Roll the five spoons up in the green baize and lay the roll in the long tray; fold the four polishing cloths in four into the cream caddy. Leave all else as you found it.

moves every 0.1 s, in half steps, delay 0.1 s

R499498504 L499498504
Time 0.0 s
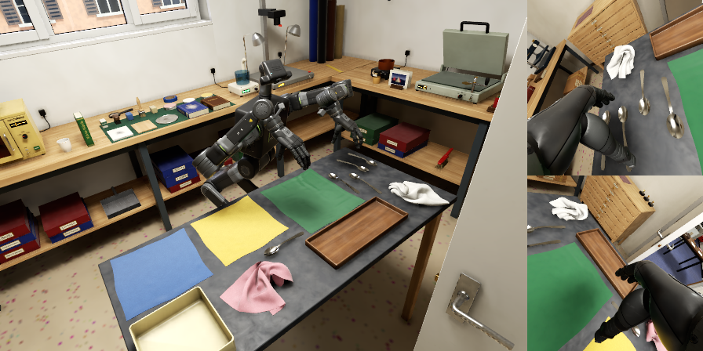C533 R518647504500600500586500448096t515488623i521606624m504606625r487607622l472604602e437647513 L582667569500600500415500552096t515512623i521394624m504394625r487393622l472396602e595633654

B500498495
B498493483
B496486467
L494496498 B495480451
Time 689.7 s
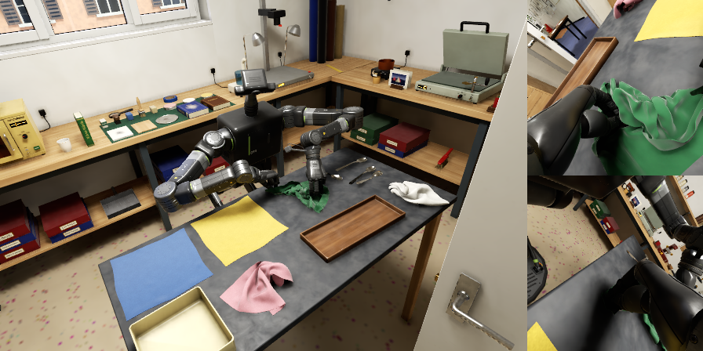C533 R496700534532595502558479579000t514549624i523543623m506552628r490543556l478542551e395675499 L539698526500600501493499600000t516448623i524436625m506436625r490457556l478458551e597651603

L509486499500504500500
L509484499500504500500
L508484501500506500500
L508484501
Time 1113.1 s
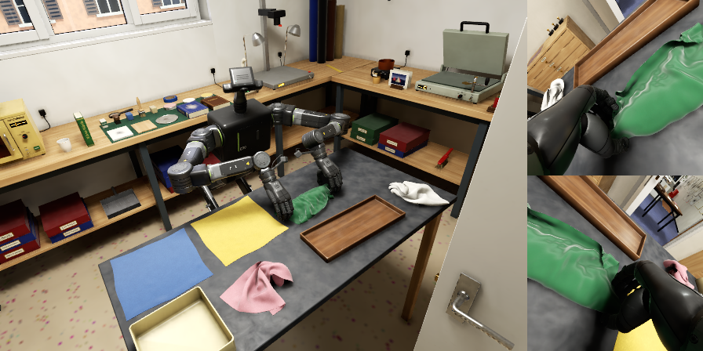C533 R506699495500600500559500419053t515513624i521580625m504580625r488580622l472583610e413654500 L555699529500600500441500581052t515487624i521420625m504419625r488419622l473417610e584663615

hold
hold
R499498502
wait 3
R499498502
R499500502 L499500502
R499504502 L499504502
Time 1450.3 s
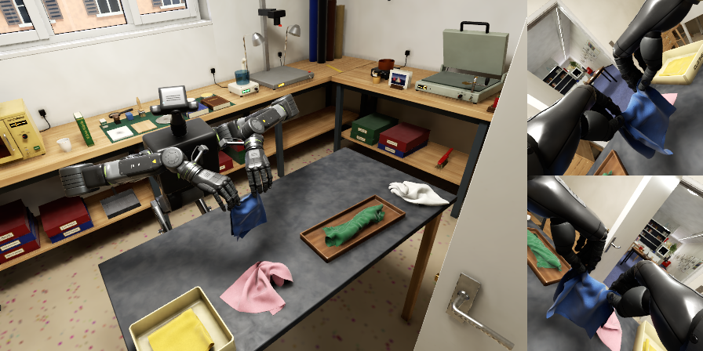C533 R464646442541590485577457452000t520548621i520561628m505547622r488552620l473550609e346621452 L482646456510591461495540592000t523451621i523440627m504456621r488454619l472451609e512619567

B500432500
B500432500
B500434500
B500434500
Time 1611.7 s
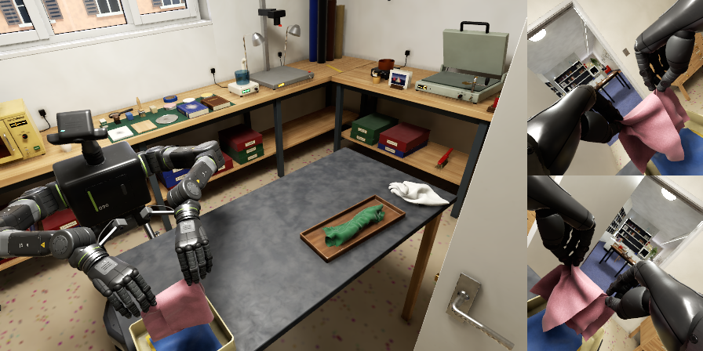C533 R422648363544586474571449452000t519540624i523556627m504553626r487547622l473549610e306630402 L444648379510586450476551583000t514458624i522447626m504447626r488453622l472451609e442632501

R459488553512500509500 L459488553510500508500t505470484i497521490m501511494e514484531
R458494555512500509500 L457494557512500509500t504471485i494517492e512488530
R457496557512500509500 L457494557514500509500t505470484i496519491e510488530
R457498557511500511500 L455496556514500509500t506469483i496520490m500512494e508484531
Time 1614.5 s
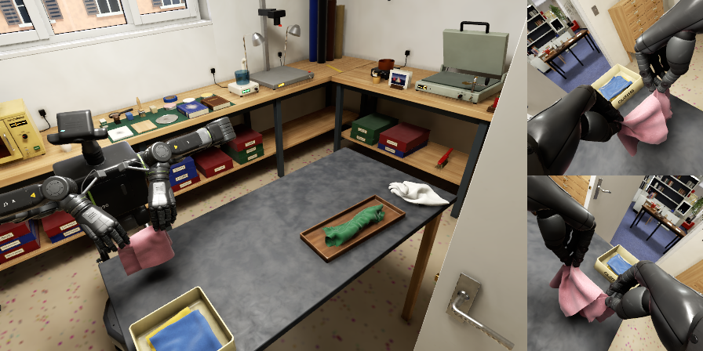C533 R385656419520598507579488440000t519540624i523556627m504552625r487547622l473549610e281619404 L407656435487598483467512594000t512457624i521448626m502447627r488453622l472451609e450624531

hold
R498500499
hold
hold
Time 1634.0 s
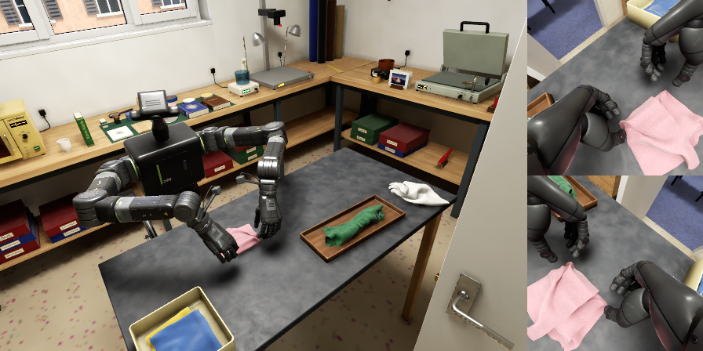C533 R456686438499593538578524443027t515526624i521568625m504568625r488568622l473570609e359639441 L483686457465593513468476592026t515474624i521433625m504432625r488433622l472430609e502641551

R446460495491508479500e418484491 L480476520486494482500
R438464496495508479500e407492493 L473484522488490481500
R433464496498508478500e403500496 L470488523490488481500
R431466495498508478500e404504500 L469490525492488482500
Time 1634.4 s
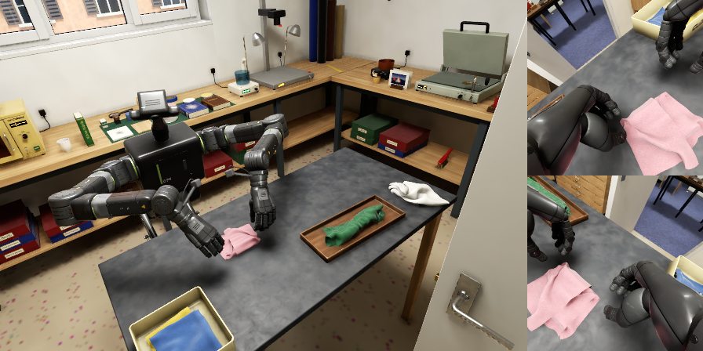C533 R446679436514594531577510437027t515526624i521568625m504568625r488568622l473570609e343635439 L479682461477597502461489592026t515474624i521433625m504432625r488433622l472430609e504636558

R438468496497506480500 L471492521494490483500
R448476497497506484500 L476492519493490485500
R464482499498504489500 L482496513496492488500
R477488500498502493500 L490494509497496492500
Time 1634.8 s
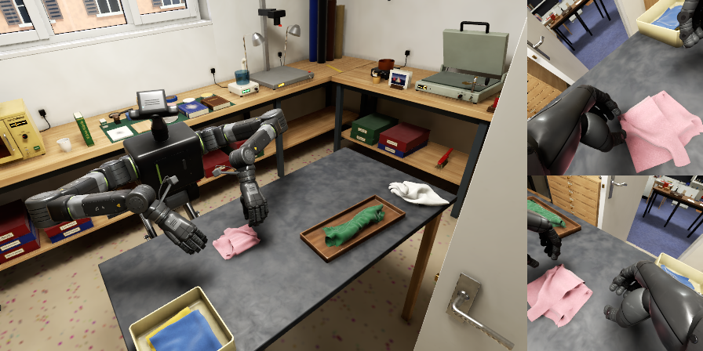C533 R434673435528592528575498433027t515526624i521568625m504568625r488568622l473570609e323637440 L474681464489599495453499589026t515474624i521433625m504432625r488433622l472430609e503630561

R489492500
hold
hold
hold
hold
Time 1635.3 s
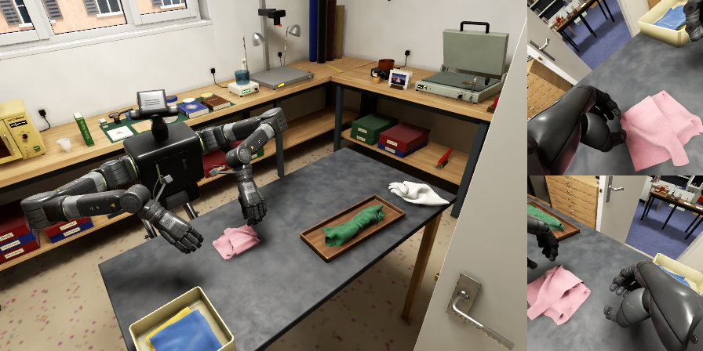C533 R433672435529591528574496433027t515526624i521568625m504568625r488568622l473570609e321637440 L474681465491599495453500588026t515474624i521433625m504432625r488433622l472430609e503630561

hold
R501498503
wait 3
R497496503501500498500t500496500i500504500m500504500r500504500l500504500 L497498503500504500500t500504500i500496500m500496500r500496499l500496500
R493494502503500497500t500494500i500506500m500505500r500506500l500506500 L494498504501508498500t500508500i500492500m500492500r500492499l500492500
R485490499504502495500m500505500 L486500508501516498500r500492500
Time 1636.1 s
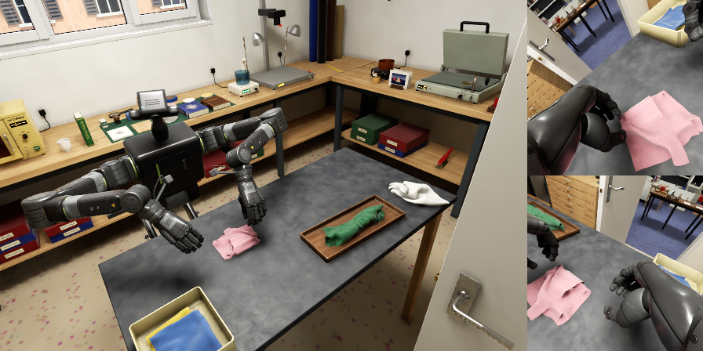C533 R433672435530591528574496433030t515524624i521569625m504570625r488569622l473571609e321638440 L474681465491599495455500589029t515475624i521431625m504431625r488431622l472428609e503630561

R479486499505502491500 L481500510501524498500
R473482498506502489500 L476500512501532496500
R471482498507500488500 L472500511501536496500
R470482495507500488500 L472500513501538496500
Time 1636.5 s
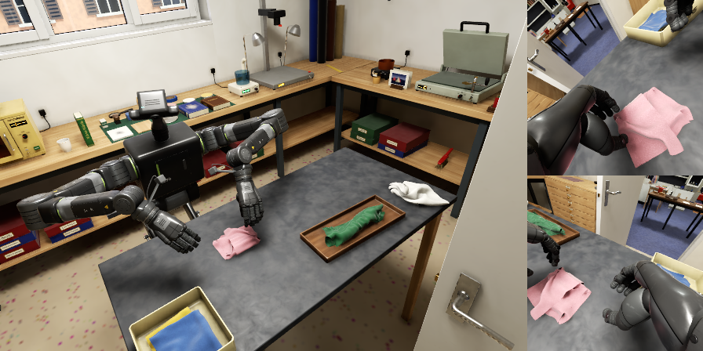C533 R429669435536588531573494432038t515520624i521573625m504573625r488573622l473575609e314640442 L470681467492600497471500596042t515481624i521425625m504425625r488424622l472422609e504632562

R470482495509500486500 L472500513501538496500e502504507
R470480495508500486500 L472500513500538496500
R469482497507502488500 L472500513500538496500
R471482498507502488500 L472502513499538497500
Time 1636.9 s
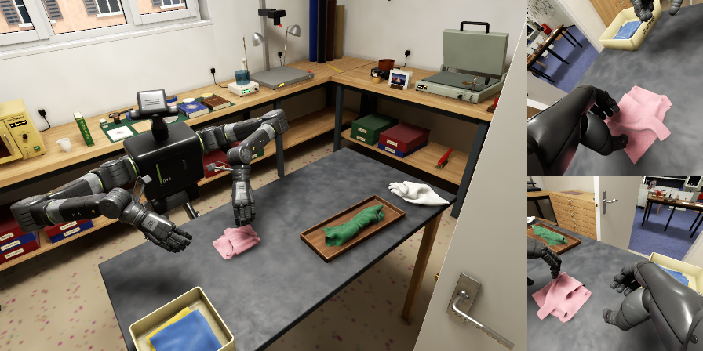C533 R424666434543583535573492432038t515520624i521573625m504573625r488574622l473575609e308642443 L465681469495600500493500600042t515482624i521425625m504425625r488424622l472422609e504632563

R477482500506500489500 L474504512501538498500
R480484501505498491500 L479506511501540498500
R487486501505500493500 L482508508499538497500
R490488503503500493500 L485508507498538499500
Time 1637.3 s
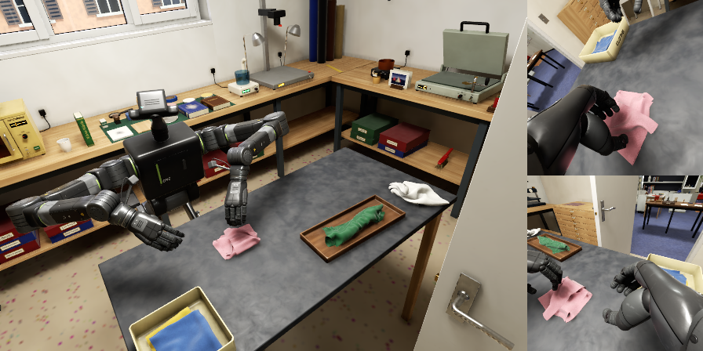C533 R419663433549578539572489431038t515520624i521573625m504573625r488574622l473575609e302645446 L460683471497600501523500597042t515482624i521425625m504425625r488424622l472422609e505637563

R492488505503500493500 L486510508500538500500
R492488505502498494500 L488510508500540500500e503520493
R492488503502498494500 L486510508499538497500e500518487
R492488503500500494500 L486510508499538497500e500520487
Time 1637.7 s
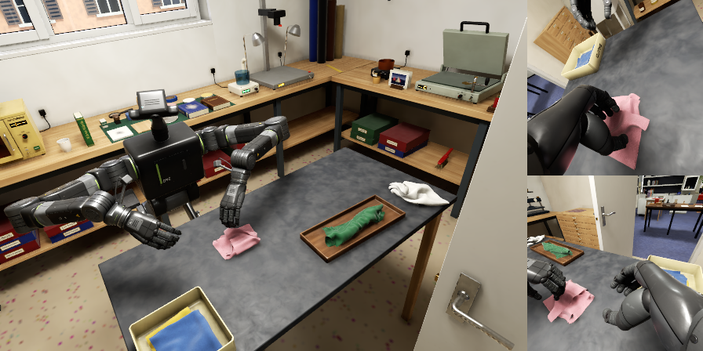C533 R418661433552575540571487431038t515520624i521573625m504573625r488574622l473575609e300646447 L457685472498600501545500590042t515482624i521425625m504425625r488424622l472422609e506640562

R492486505501500492500 L485510507498538499500e499520485
R492488505 L486510508498538499500
R492490505502498494500 L488512508500538500500
R494490504502498494500 L488512508500536500500
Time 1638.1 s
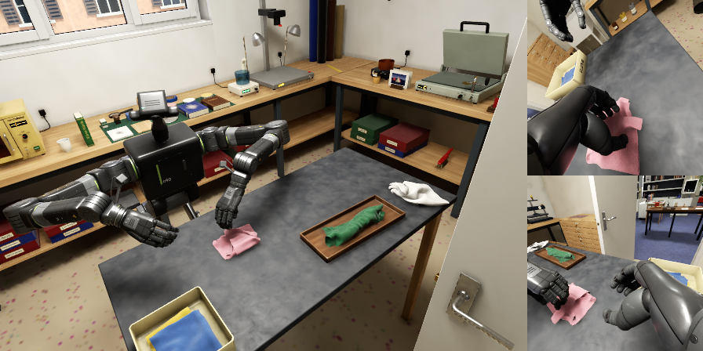C533 R416659434555572541571485431038t515520624i521573625m504573625r488574622l473575609e297648448 L454687473500600500569500573042t515482624i521425625m504425625r488424622l472422609e506645558

R496490505502498494500 L489512507498532499500
R496492505501500496500 L492514505498526499500
L494516504500518500500
R499496504501500498500 L496520505500510500500
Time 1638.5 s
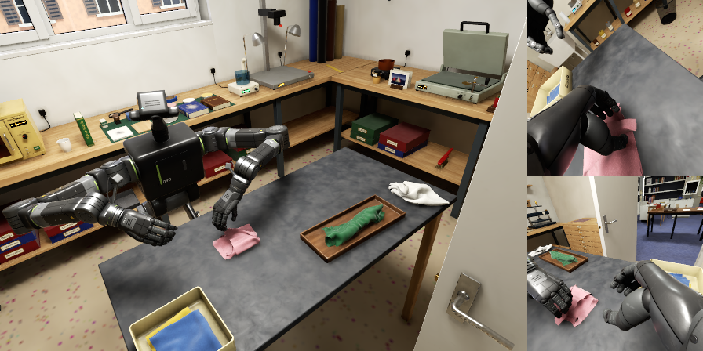C533 R415658434557570542571483432038t515520624i521573625m504573625r488574622l473575609e296648449 L452690473500600500581500559042t515482624i521425625m504425625r488424622l472422609e505648556

Re497496501 L499522504500506500500
L499522504500504500500
L499522502500504500500
L499520502
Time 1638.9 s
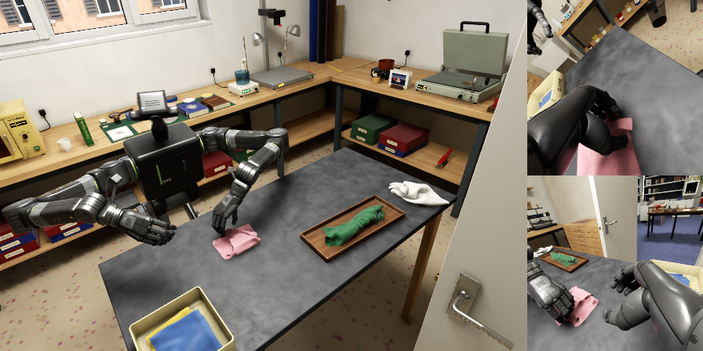C533 R415657434558569543571483432038t515520624i521573625m504573625r488574622l473575609e296648449 L452694474500600500584500554042t515482624i521425625m504425625r488424622l472422609e505651555

L499518502500502500500
L500512504500502500500
L500508504
L501502503e498494499
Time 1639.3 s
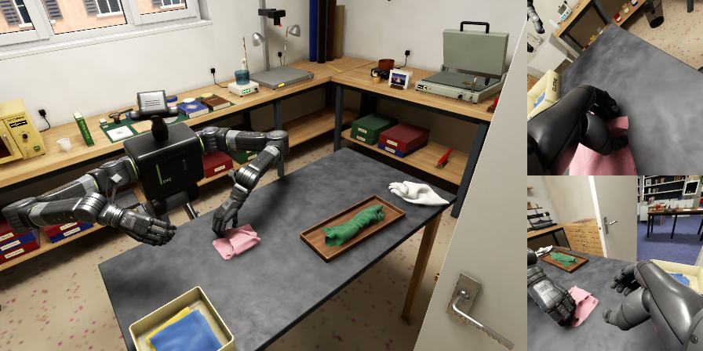C533 R415657434558569543571483432038t515520624i521573625m504573625r488574622l473575609e296648449 L452698474500600500585500552042t515482624i521425625m504425625r488424622l472422609e505653554

hold
hold
hold
hold
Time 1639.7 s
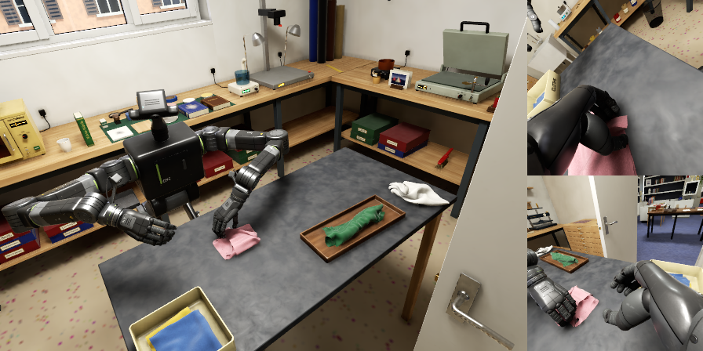C533 R415657434558569543571483432038t515520624i521573625m504573625r488574622l473575609e295647449 L452699474500600500585500552042t515482624i521425625m504425625r488424622l472422609e505652555

hold
hold
R500496504
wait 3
Lt500495500i500505500m500505500r500505500l500506500
hold
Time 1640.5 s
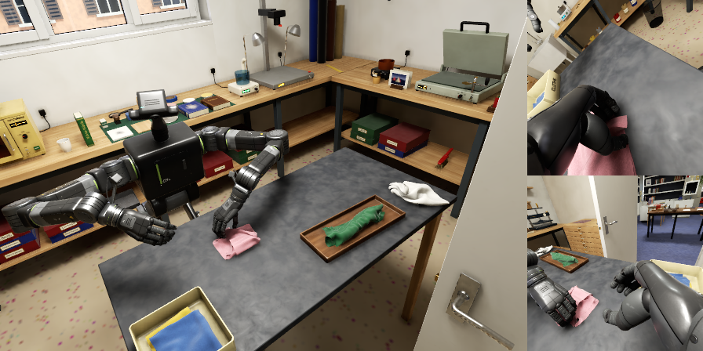C533 R415657434558569543571483432038t515520624i521573625m504573625r488574622l473575609e296647449 L452699474500600500585500552042t515482624i521425625m504425625r488424622l472422609e505652555

Lt500495500r500506500l500506500
Lt500496500i500505500m500505500r500506500l500505500
Lt500496500m500505500r500506500l500505500
Lt500496500i500505500m500505500r500506500l500505500
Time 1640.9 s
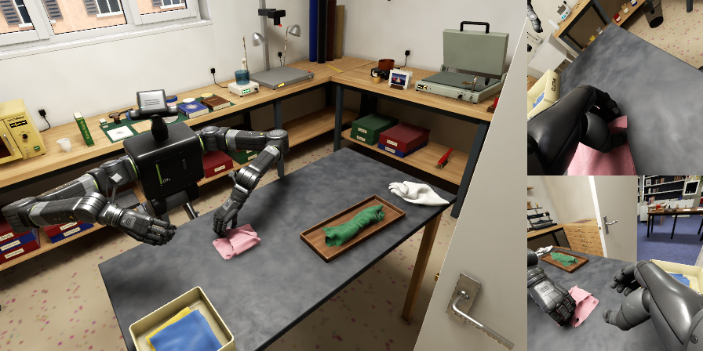C533 R415657434558569543571483432038t515520624i521573625m504573625r488574622l473575609e296647449 L452699474500600500585500552030t515476624i521431625m504431625r488432622l472430609e505652555

Lt500496500i500505500m500505500r500506500l500505500
Lt500496500i500505500m500505500r500506500l500505500
Lt500496500i500505500m500505500r500506500l501505500
Lt500496500i500505500m500505500r500506500l501505500
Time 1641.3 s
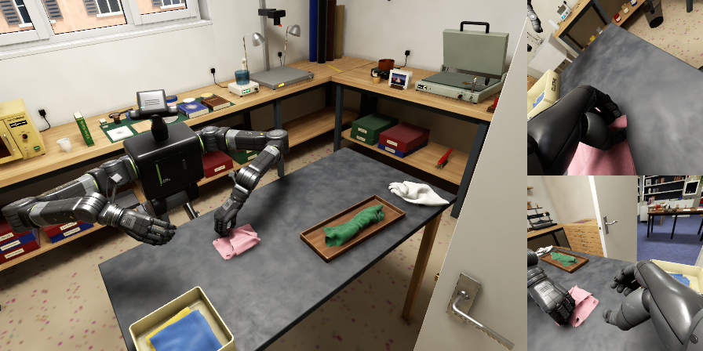C533 R415657434558569543571483432038t515520624i521573625m504573625r488574622l473575609e296647449 L452699474500600500585500552018t515471624i521438625m504438625r488440622l472437609e505652555

Lt500496500i500505500m500505500r500506500l500505500
Lt500495500i500505500m500505500r500506500l500505500
Lt500495500i500505500m500505500r500506499l500505500
Lt500495500i500505500m500505500r500506499l500505500
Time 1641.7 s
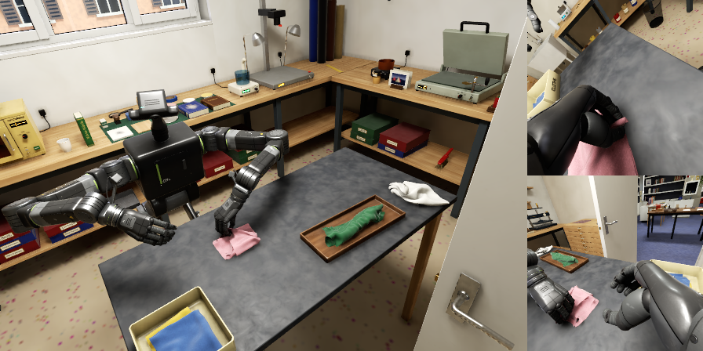C533 R415657434558569543571483432038t515520624i521573625m504573625r488574622l473575609e296647449 L452699474500600500585500552009t515467625i521442626m504443625r488446622l472443609e505652555

Lt500494500i500507500m500505500r500506500l500505500
Lt500494500i500507500m500505500l500505500
Lt500494500i500507499m500505500l500505500
Lt500492499i500507498m500506499
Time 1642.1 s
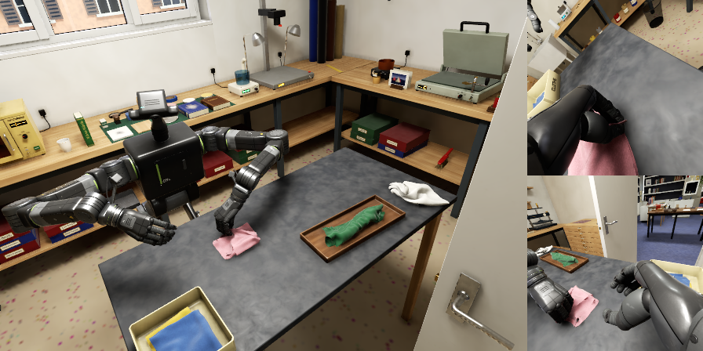C533 R415657434558569543571483432038t515520624i521573625m504573625r488574622l473575609e296647449 L452699474500600500585500552001t515463625i522447626m504448626r488453622l472449609e505652555

Lt501489497i499507498m500503498
Lt502475491i498514495m501507496
Lt504463482i497520491m501511494
Lt505459479i497523489m502512494
Lt505460479
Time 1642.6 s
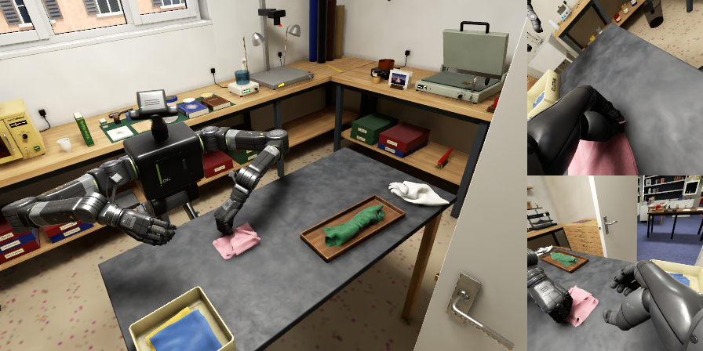C533 R415657434558569543571483432038t515520624i521573625m504573625r488574622l473575609e296647449 L452699474500600500585500552000t515462626i522448626m502450626r488453622l472451609e505652555

Lm502511494
hold
hold
hold
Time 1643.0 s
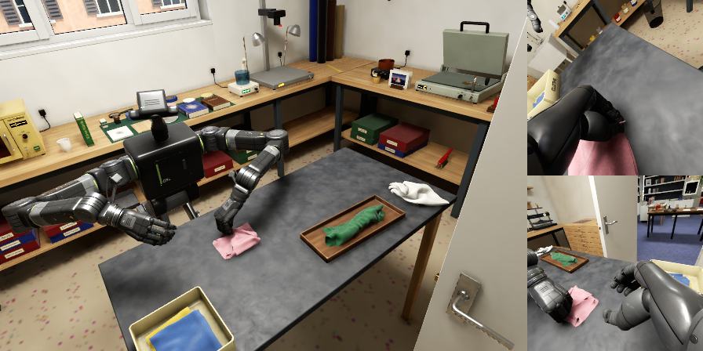C533 R415657434558569543571483432038t515520624i521573625m504573625r488574622l473575609e296647449 L452699474500600500585500552000t515462626i521448626m503450626r488453622l472451609e505652555

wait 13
L499496502
L499492502
L499488502
L501484503
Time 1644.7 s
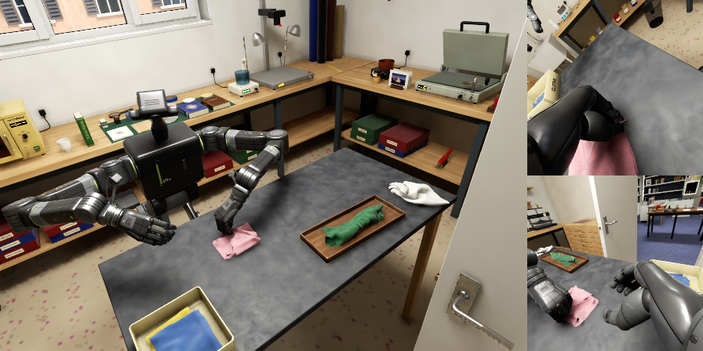C533 R415657434558569543571483432038t515520624i521573625m504573625r488574622l473575609e296647449 L452698474500600500585500552000t515462626i521447626m502451626r488453622l472451609e505652554

L502478501
L504474500498496499500
L504470500497492501500
L506468500499488502500
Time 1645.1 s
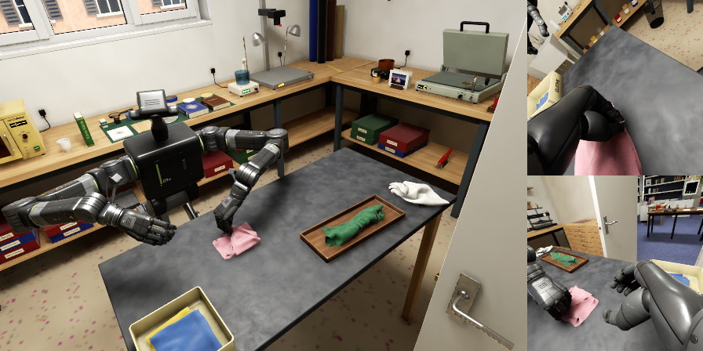C533 R415657434558569543571483432038t515520624i521573625m504573625r488574622l473575609e296647449 L452694473500600500585500553000t515462626i521447626m502451626r488453622l472451609e505650555

L509466499499486502500
L510466497499484502500
L510468497497486503500
L507472498497488503500
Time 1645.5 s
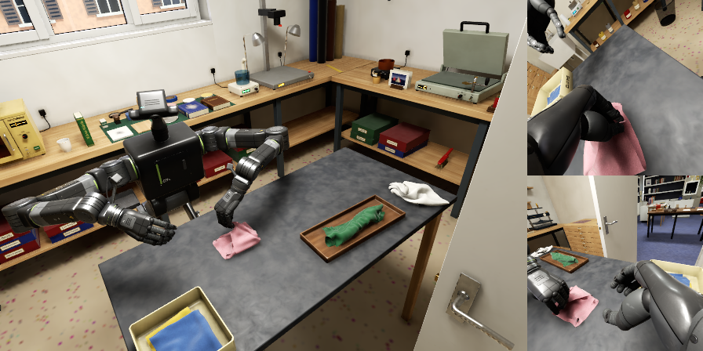C533 R415657434558569543571483432038t515520624i521573625m504573625r488574622l473575609e295647449 L454688472498600499579502561000t515462626i521447626m502451626r488453622l472451609e505647557

L506478500497490501500
L504484501
L502492501500496500500
hold
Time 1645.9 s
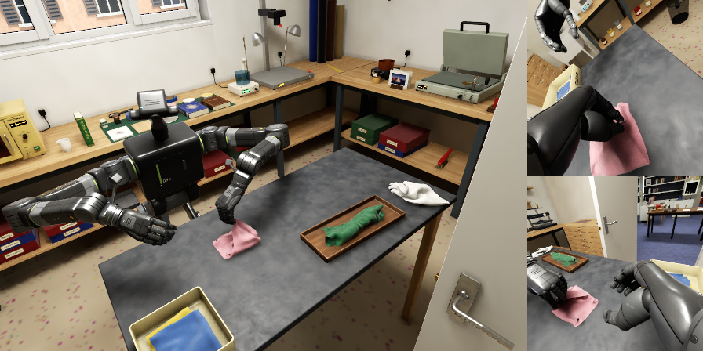C533 R415657434558569543571483432038t515520624i521573625m504573625r488574622l473575609e296647449 L455684472498600498576503565000t515462626i521447626m502451626r488453622l472451609e506646558

L499498502500500500500
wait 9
L501498503
hold
hold
hold
hold
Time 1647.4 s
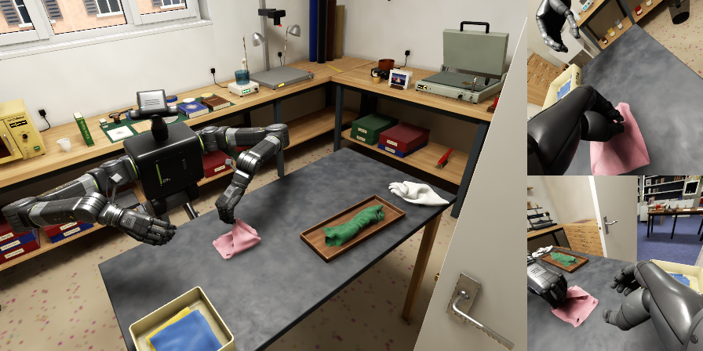C533 R415657434558569543571483432038t515520624i521573625m504573625r488574622l473575609e296647449 L455684472498600498575503566000t515462626i521447626m502451626r488453622l472451609e506646558

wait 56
L502492501499496502500
L504482500497492501500
R502498505 L507466498497484503500e501478513
L510454497494476504500
R502496505 L515442495493470506500
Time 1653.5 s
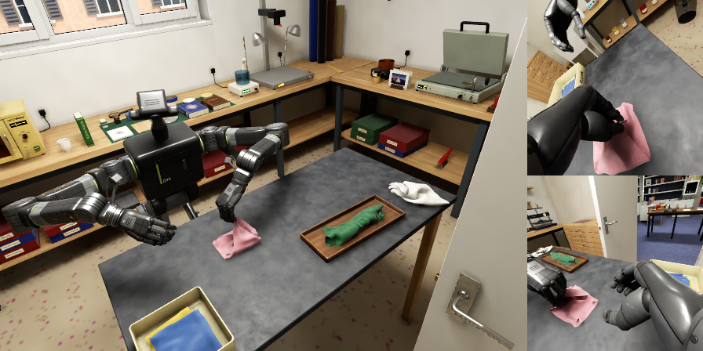C533 R415657435558569543571483432038t515520624i521573625m504573625r488574622l473575609e296648449 L456680471496600496570505571000t515462626i521447626m502451626r488453622l472451609e506643560

R502496505 L516434491491466507500
R504496506 L516430491489464507500
R504498506 L515430493489464507500e498466523
R506498507 L517432496487466506500e498464527
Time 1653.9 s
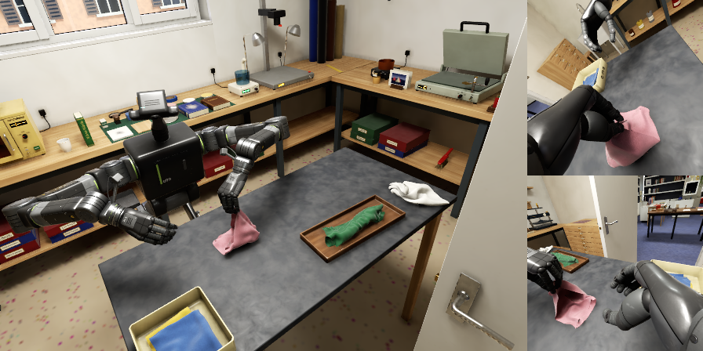C533 R416657435558569543571483432038t515520624i521573625m504573625r488574622l473575609e296647449 L458669469494599490554512583000t515462625i521447626m502451626r488453622l472451609e506639563

R508498507 L515432495487466506500e496462528
R509496510 L513434499485466505500
R511496511 L513436500485466505500
R512496513 L512436502483466504500
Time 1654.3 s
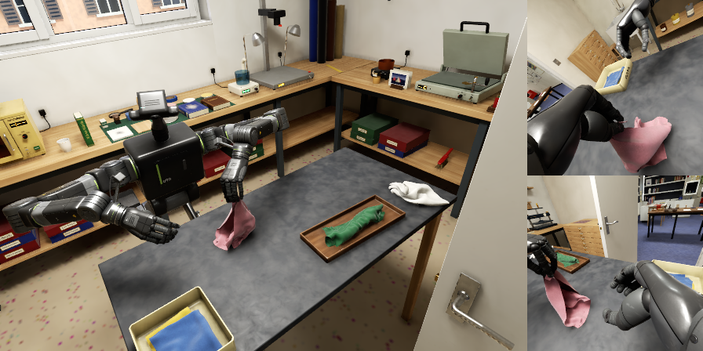C533 R417657436558569543571483432038t515520624i521573625m504573625r488574622l473575609e297647448 L461656467493598480533521592000t515461625i521447626m502451625r488453622l472451609e505631568

R514496514 L512436502482466504500
R514496514 L511436504482466502500
R515496512 L511436504482466502500
R515496512 L509436504483466500500e484462513
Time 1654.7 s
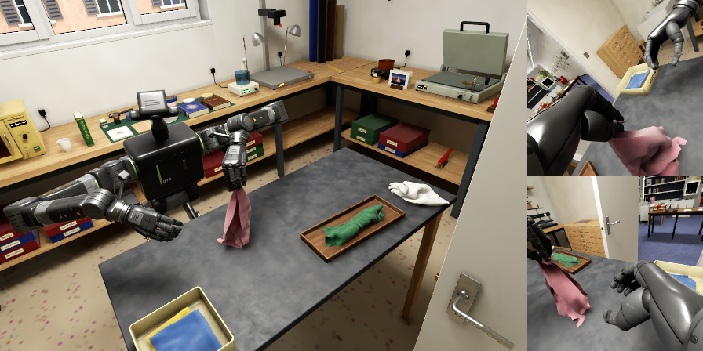C533 R420657438558569543571483432038t515520624i521573625m504573625r488574622l473575609e299646447 L464642467497594466508534594000t514461625i521447626m502451626r488453622l472451609e503624574

R515496512 L510436502481466499500e481458510
R516496515 L507436503482466497500
R517496517 L507432505482466497500
R522496521 L506432507482468496500
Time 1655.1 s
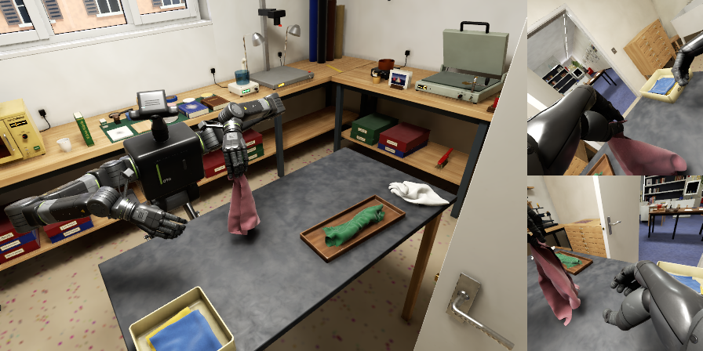C533 R423656440558569543571483432038t515520624i521573625m504573625r488574622l473575609e301645446 L466631466506590456489544589000t514461625i521447626m502451626r488453622l472451609e501618575

R528494523 L505428508481470495500
R533494525 L505426508479470492500
R532494527 L503426510481470493500e469456497
R532492527 L503424510482470491500
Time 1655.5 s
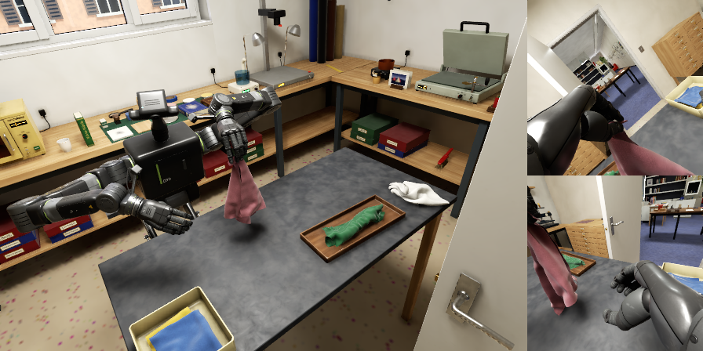C533 R429656444558569543571483432038t515520624i521573625m504573625r488574622l473575609e307643444 L468616467520582447471557577000t514461625i521447626m502451626r488453622l472451609e495609575

R532492527e531478490 L501424509482470491500
R531494526 L501432509482472491500
R526496523 L502442507486476491500
R520496516 L502458505490482492500
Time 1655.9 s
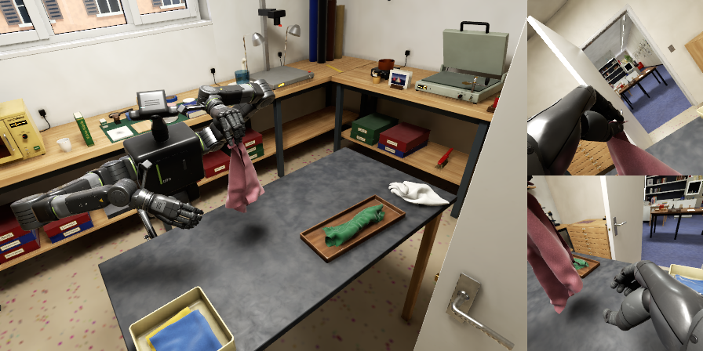C533 R435655449558570543571483432038t515520624i521573625m504573625r488574622l473575609e311640443 L469603468534575443462566564000t514461625i521447626m502451626r488453622l472451609e490603573

R513496511 L500472504493488495500
L500486504
hold
hold
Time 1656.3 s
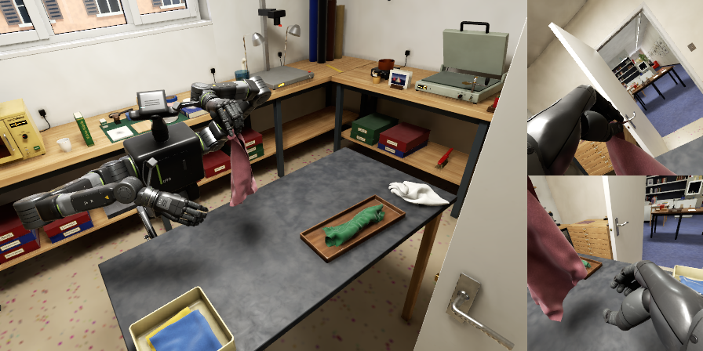C533 R437655451558569543571483432038t515520624i521573625m504573625r488574622l473575609e314639442 L469597469541571443458571557000t514460625i521447626m502451626r488453622l472451609e487600572

hold
hold
hold
hold
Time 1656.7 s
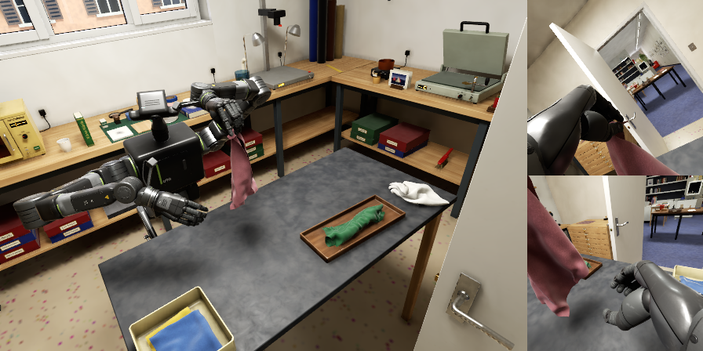C533 R437655451558569543571483432038t515520624i521573625m504573625r488574622l473575609e314639442 L469597469542571443458571557000t514460625i521447626m502451626r488453622l472451609e487600572

hold
hold
hold
hold
